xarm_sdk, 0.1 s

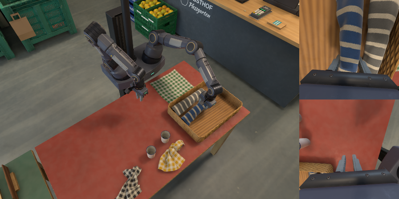R 380 -206 182, 0 0 -100, -99 -16 1, 20. L 626 163 48, -20 0 -98, -98 1 20, 52. Base. Camera 1037 -621 1216, -47 36 -80, 61 79 -1
right.set_servo_cartesian([380.0, -206.0, 181.6, 179.7, -0.2, -80.7])
right.set_gripper_position(157)
left.set_servo_cartesian([626.0, 162.8, 47.6, 168.5, -0.1, -90.6])
left.set_gripper_position(403)
base.move(0.0, 0.0, 0.0)

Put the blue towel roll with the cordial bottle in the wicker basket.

right.set_servo_cartesian([380.0, -206.1, 181.6, 179.7, -0.2, -80.7])
left.set_servo_cartesian([617.8, 163.1, 46.6, 164.4, 0.0, -90.6])
left.set_gripper_position(330)
base.move(0.1, 0.1, 0.0)
